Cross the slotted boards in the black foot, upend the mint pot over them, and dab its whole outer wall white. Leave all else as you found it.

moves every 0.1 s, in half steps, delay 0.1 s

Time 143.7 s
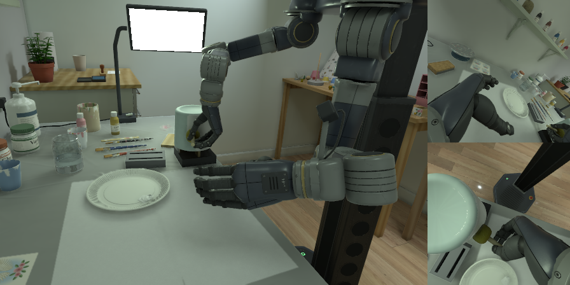C522 R489582457434575507575564515006t515535625i521558626m504556626r487554622l472553609e504525519 L509562370456535583588500547096t515512622i521395624m504393625r487394621l472396602e577575407

R501542496e503510494
R502532512
R503510522
R503498508
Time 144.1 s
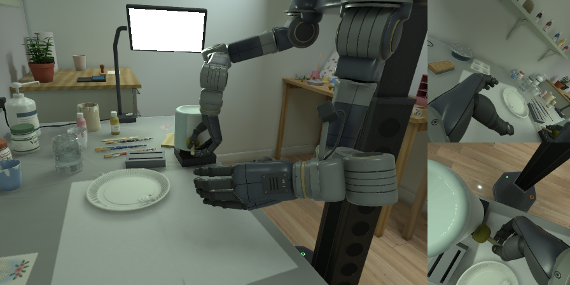C522 R489588456434575508575564515006t515535625i521558626m504556626r487554622l472553609e505527521 L509562370456535583588500547096t515512622i521395624m504393625r487394621l472396602e577575407

R502502488
R502524484
R501542494
R502532514
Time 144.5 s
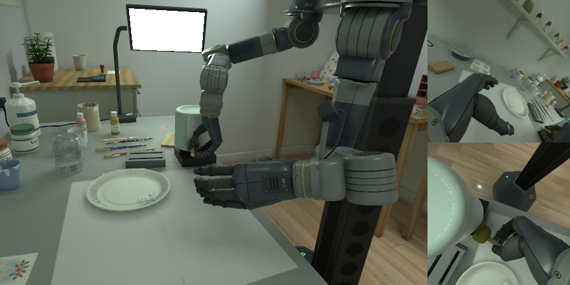C522 R489590455434575508575564515006t515535625i521558626m504556626r487554622l472553609e505528518 L509562370456535583588500547096t515512622i521395624m504393625r487394621l472396602e577575407

R501510522
R504498498
R504496465496502502500
R501494447487512510500
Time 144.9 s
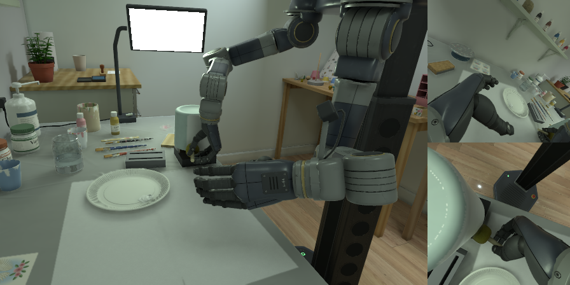C522 R489594455434575507575564515006t515535625i521558626m504556626r487554622l472553609e506530517 L509562370456535583588500547096t515512622i521395624m504393625r487394621l472396602e577575407

R499492444475524521500
R495490446467532528500
R489486447463536529500e505510489
R485486446463536529500
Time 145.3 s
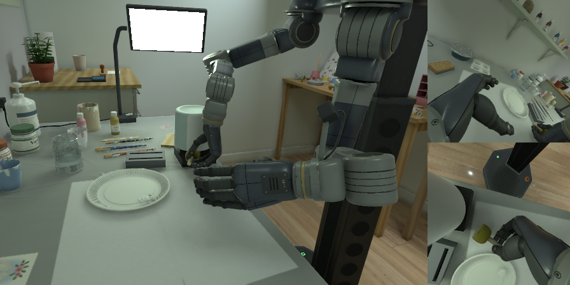C522 R488592443424565508564576488006t515535625i521558626m504556626r487554622l472553609e507533513 L509562370456535583588500547096t515512622i521395624m504393625r487394621l472396602e577575407

R481486446461534529500
R477488449461534529500
R473488451462536531500
R469490452462536531500
